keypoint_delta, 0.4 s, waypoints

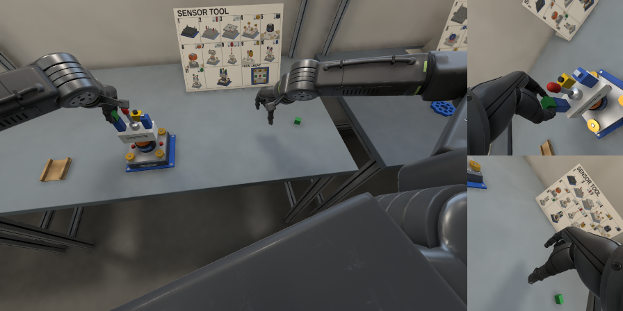R 98 449 446, 0 100 -1, -49 1 87, 41, tips 13 2 107, 13 76 106, 5 37 63, -8 33 56, -18 33 50. L -326 387 379, -25 97 -3, 12 -1 -99, 12, tips 12 -21 104, 13 -54 106, 5 -38 52, -9 -36 47, -19 -35 43. Base. Head -23 57. Camera 582, 0 84 54, 100 0 0

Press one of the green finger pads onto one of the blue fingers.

R595532550510500526492501474t500511498i500490500m500500501r500500499l501500499 L486470490501499492498499510t500506500i500492500m500503505r500501504l500501503 B500500500
